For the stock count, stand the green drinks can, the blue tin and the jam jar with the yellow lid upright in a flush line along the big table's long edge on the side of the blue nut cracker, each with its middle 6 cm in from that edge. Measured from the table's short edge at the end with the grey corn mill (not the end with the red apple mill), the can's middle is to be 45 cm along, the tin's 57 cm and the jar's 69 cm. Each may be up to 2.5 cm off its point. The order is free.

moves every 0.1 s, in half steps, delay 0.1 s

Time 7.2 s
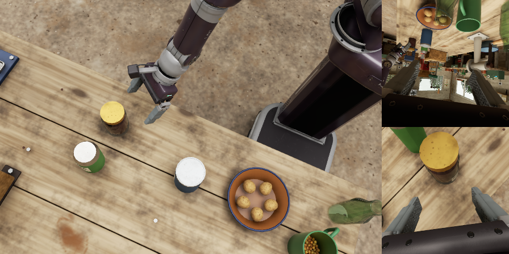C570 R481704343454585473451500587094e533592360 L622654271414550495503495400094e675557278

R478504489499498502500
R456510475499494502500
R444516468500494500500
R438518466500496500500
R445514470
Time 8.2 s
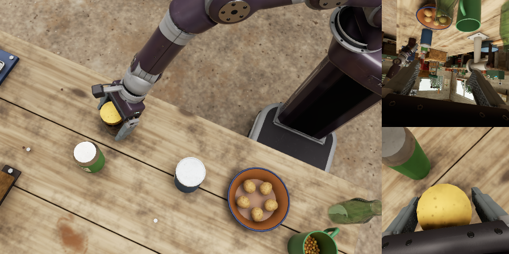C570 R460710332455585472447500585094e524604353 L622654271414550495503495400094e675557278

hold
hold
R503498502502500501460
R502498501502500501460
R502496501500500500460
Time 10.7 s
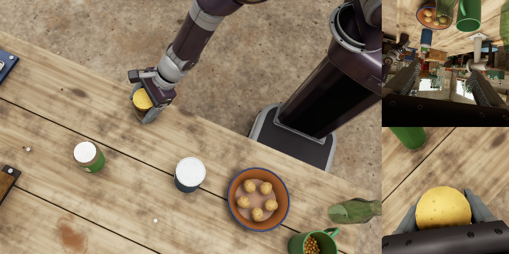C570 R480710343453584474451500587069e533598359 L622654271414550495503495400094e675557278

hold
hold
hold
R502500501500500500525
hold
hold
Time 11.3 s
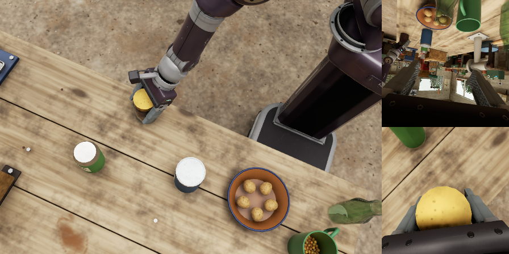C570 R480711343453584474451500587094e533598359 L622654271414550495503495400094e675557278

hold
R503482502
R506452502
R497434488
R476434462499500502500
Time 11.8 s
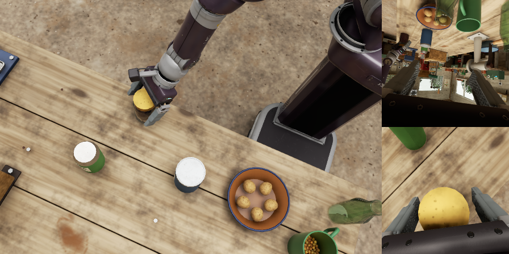C570 R481705343453584474451500587094e535591359 L622654271414550495503495400094e675557278

R458446439498498503500
R447462424495498506500
R444472418494498508500
R441476419494498508500
R446478425494498508500
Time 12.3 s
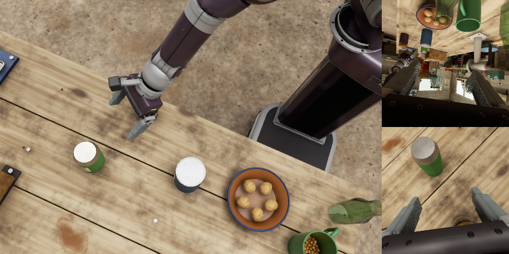C570 R466693323449581471450500586094e532589348 L622654271414550495503495400094e675557278

R453482433495498506500
R467486453498498506500
R485492479
R500496497499500502500
hold
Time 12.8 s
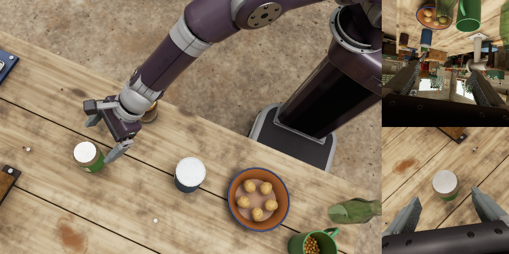C570 R458691312447579469449500586094e531592343 L622654271414550495503495400094e675556278

hold
hold
R486520492500500500497
R470542483
R461556479500500500497
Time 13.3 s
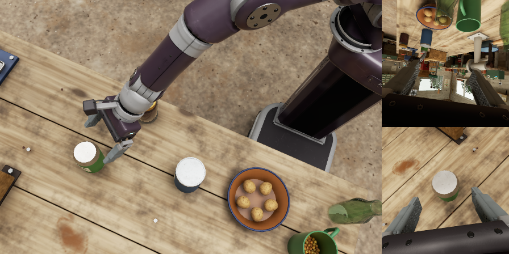C570 R456694311447579469449500586091e528597341 L623654271414550495503495400094e675557278

R459556477
R464550481499500502497
R472540484
R480528487499500502497
R484518491
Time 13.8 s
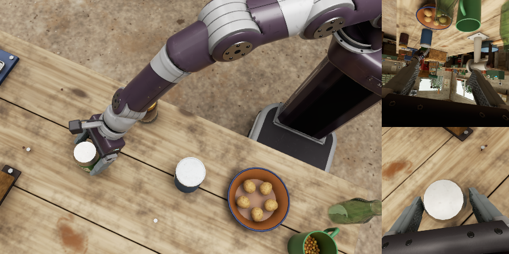C570 R447708306447579468449500586082e525615339 L622654271414550495503495400094e675556278

R491510496
R497502498
hold
hold
R503496502500500500497
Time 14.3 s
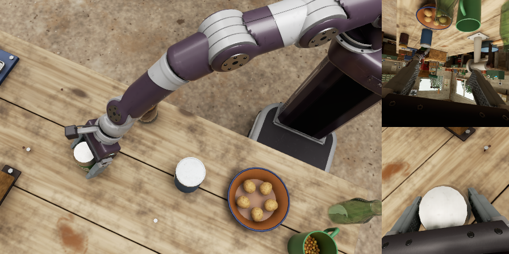C570 R445710305447579468449500586082e525619339 L622654271414550495503495400094e675557278

hold
hold
R504498501500500500497
hold
R504496501500500500497
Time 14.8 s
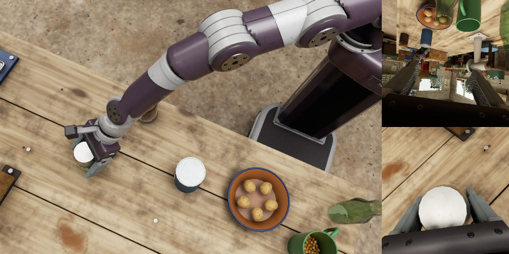C570 R445710305447579468449500586076e525619339 L622654271414550495503495400094e675557278

hold
R502496501499500502497
hold
R503498502502500501497
hold
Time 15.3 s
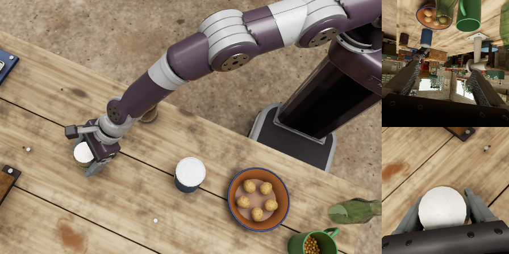C570 R445710305447578468449500586068e525619339 L622654271414550495503495400094e675556278

R504498501500500500497
hold
hold
R504492501
R506470502500498500500
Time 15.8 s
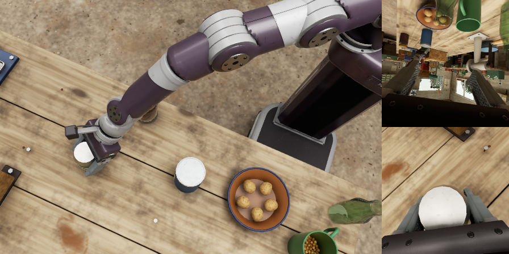C570 R445709305447579468449500586068e525619339 L622654271414550495503495400094e675557278

R512448504
R530450507500494500500
R546464512500492500500
R551472515500490500500
R561478518500488500500
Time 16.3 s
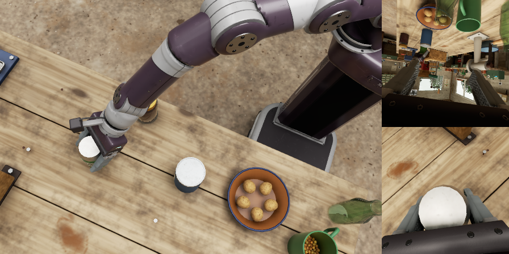C570 R453700307449578465444500583068e526602340 L623654271414550495503495400094e675557278

R582488524500482500500
R601494528500478500500
R609498528500474500500
R609498528500472500500
R609500528501470498500
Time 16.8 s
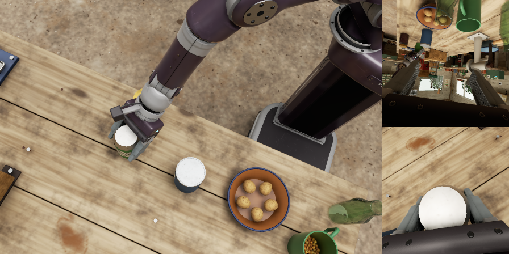C570 R477698313456578456429499570068e531591346 L623654271414550495503495400094e675557278

R610500527501468498500
R611500525500468500500
R612498521498468499500
R611498518500468497500
R612500513501470498500
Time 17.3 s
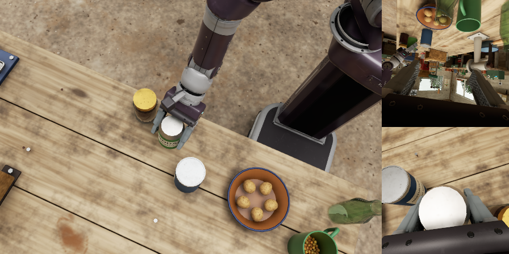C570 R506698319470579446412499547068e535586353 L622654271414550495503495400094e675557278

R614500507500472500500
R613500499498476499500
R607504490500478497500
R594514485501482498500
R565524486500488500500
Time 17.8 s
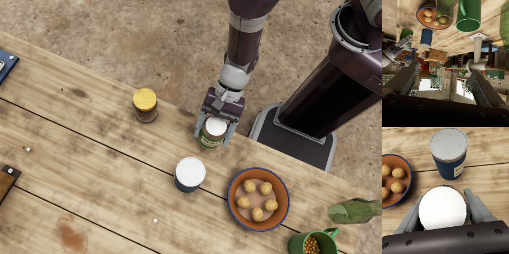C570 R533700318482579441404499528068e539586351 L623654271414550495503495400094e675557278

R539528494
R518516499
Re452514491
R502498501
Re450510493
hold
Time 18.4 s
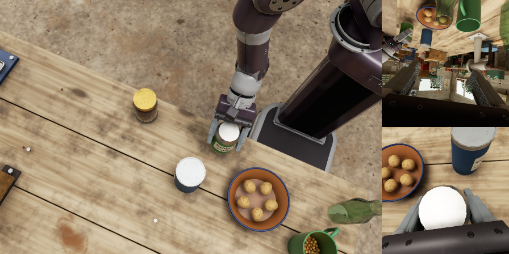C570 R538704317484579440403500526068e540591350 L623654271414550495503495400094e675557278

hold
R502516501
R502532501
R502530501
R502518501
R502508501
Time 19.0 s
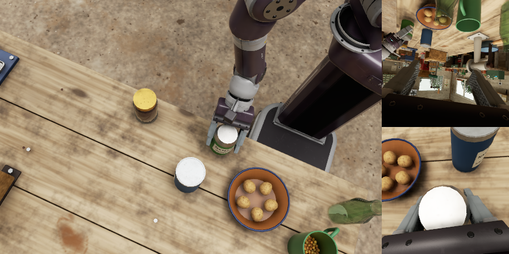C570 R538710317484579440403500526068e539597350 L622654271414550495503495400094e675557278

hold
hold
hold
R503502502500500500527
hold
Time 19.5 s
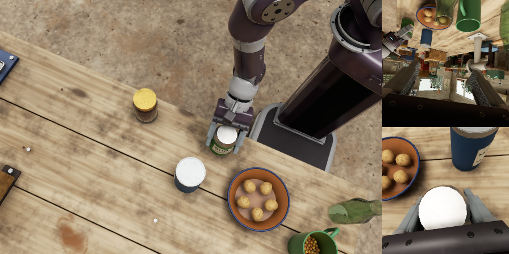C570 R538710317484579440403500526085e538597350 L623654271414550495503495400094e675557278

R503500500
hold
R502492501
R502470504
R502444507
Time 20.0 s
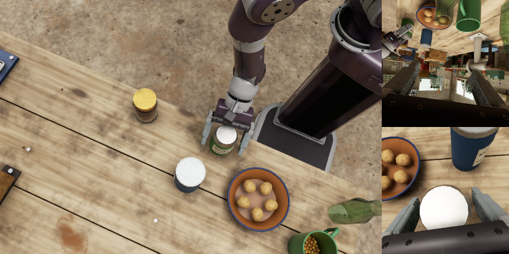C570 R538708317484579440403500526094e539595350 L622654271414550495503495400094e675557278

R500422507500502500500
R495414504503506500500
R476428485508514496500
R456448465512522494500
R443470450513526492500
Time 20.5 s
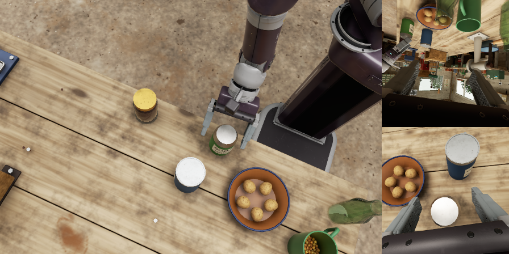C570 R533690315480582447406500535094e546574346 L623654271414550495503494400094e675557278

R439484448515526494500
R444494451511522496500
R454496458507518498500
R473496475504510498500
hold
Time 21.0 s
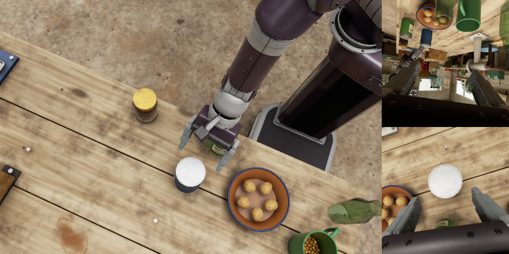C570 R520688303475588459414500552094e548571335 L622654271414550495503495400094e675556278

hold
hold
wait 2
R502500501
hold
hold
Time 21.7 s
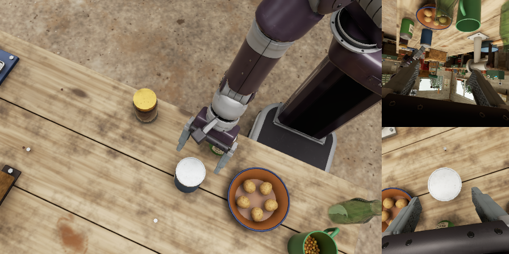C570 R520689303475588459414500552094e548571335 L623654271414550495503495400094e675557278

hold
R494524491
R488550479
R484562471
R483562470
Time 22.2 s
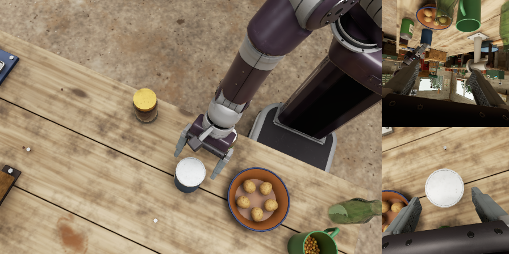C570 R516699298476588459414500552094e545580331 L623654271414550495503495400094e675556278

R486556475
R490546480
R492532484
R494522488
R499510494
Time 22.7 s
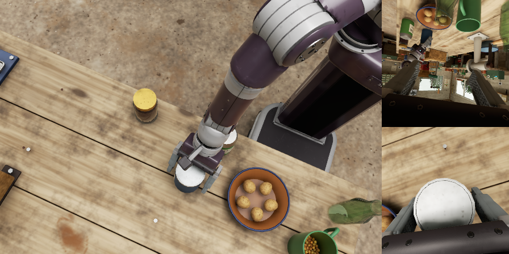C570 R514710293476588459414500552094e543592326 L623654271414550495503495400094e675556278

R500502500
R502498501
hold
R502498501500500500460
R502498501500500500460
R502498501500500500460
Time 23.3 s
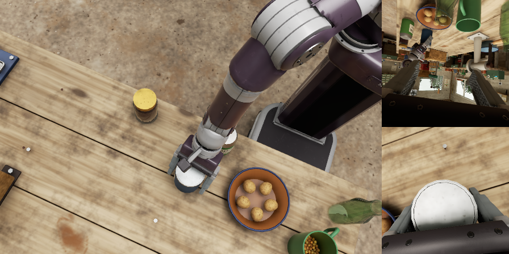C570 R513710293475588459414500552078e543593326 L623654271414550495503495400094e675556278

R502498501500500500490
R502494501500500500490
R500472507500500500490
R499448519499502502500
R496442549499506502500
R494450582500510500500
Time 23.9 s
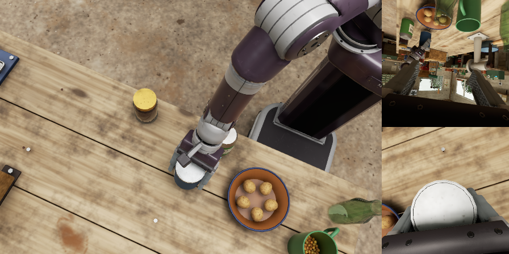C570 R513702298474588459415500553078e543585330 L622654271414550495503495400094e675556278

R489466602500514500500
R489486606502516501500
R488502603502516501500e476500567 Le502500501
R490510597500514500500
R494518572500508500500
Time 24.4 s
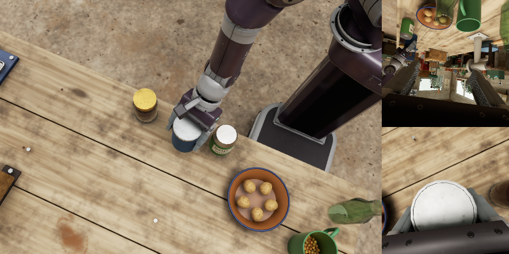C570 R510700324469587462423500564078e538582349 L622654271414550495503495400094e675556278

R497522548502504501500
R499514524
R501502508500502500500
hold
hold
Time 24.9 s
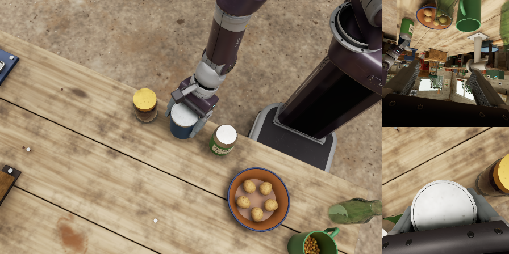C570 R509704330469588463424500565078e536585353 L622654271414550495503495400094e675557278

hold
hold
R503512502
R504528501
R504528501
R503516502
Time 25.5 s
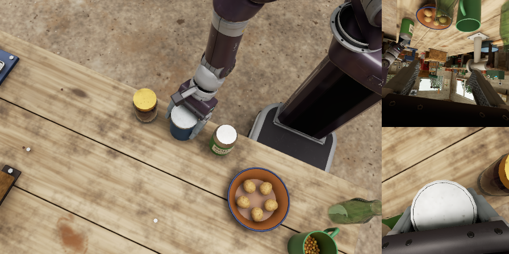C570 R509709330469588463424500565078e535590353 L622654271414550495503495400094e675557278

R503504502
hold
hold
hold
R504502501500500500516
hold
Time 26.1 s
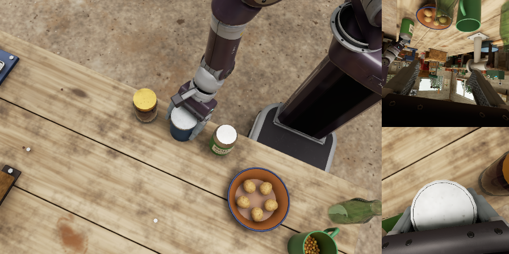C570 R509710331469588463424500565092e535591353 L622654271414550495503495400094e675557278

hold
R500496500
R504482505
R509456512
R517430518
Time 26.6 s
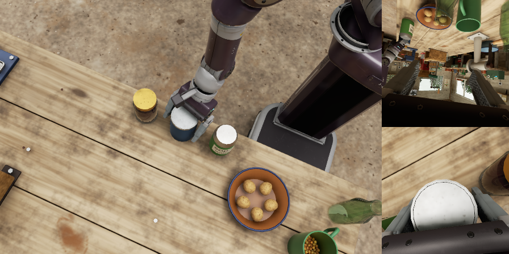C570 R510708331469588463424500565094e536588354 L622654271414550495503495400094e675557278

R521414523
R521406525
R522404524
R519410521
R517420520
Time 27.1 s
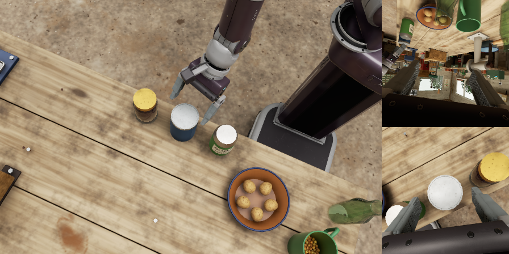C570 R515683337468587463424500565094e546565359 L623654271414550495503495400094e675557278

R514444515
R507474508
hold
hold
hold
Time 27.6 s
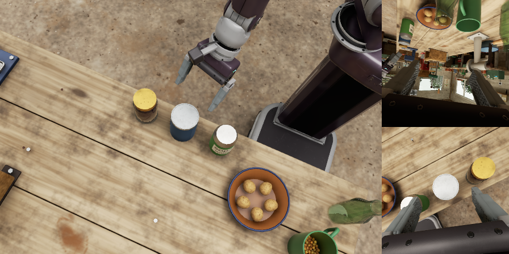C570 R517676339469588463424500565094e550558361 L623654271414550495503495400094e675557278

hold
hold
hold
hold
hold
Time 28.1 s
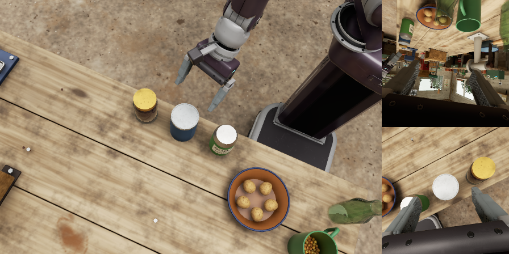C570 R517676339469588463424500565094e550558361 L623654271414550495503495400094e675557278

hold
hold
hold
